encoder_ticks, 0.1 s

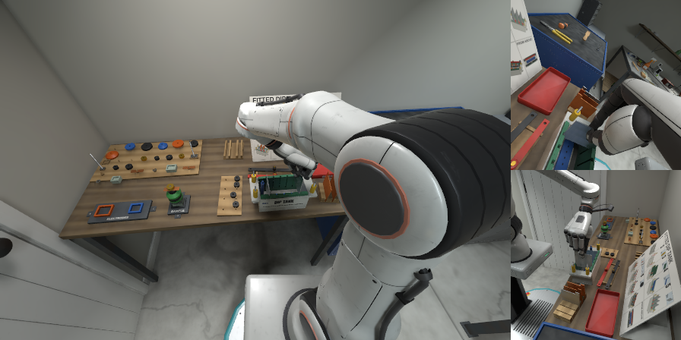R joints -22 5 117 -70 97 99, 490 0 163, 2 -12 -99, -2 -99 12, 0, tips 21 58 176, 24 74 177, 9 64 89, -14 61 80, -31 59 72. Torso joints 496. Base. Camera 19 157 710, 66 0 -75, 1 -100 0
1800,2101,3375,1247,3157,3169,0,21,58,176,24,74,177,9,64,89,-14,61,80,-31,59,72,496,0,0,2048

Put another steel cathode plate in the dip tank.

1799,2122,3395,1261,3114,3215,0,25,88,163,29,46,164,9,64,89,-14,60,79,-30,59,73,496,0,0,2048
